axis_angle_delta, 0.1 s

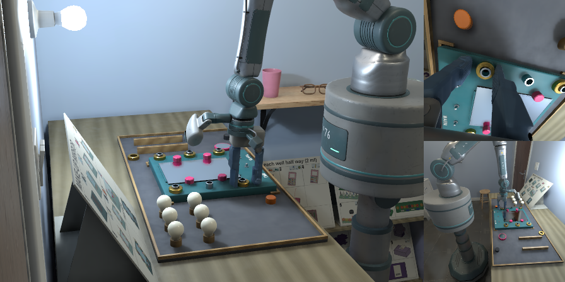R 467 58 44, 6 1 -100, 100 -6 6, 44. Base. Camera 948 1399 663, -28 -90 -34, -96 29 1

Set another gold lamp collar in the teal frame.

position: 0.2 0.0 0.1
base: 0.0 0.0 0.0
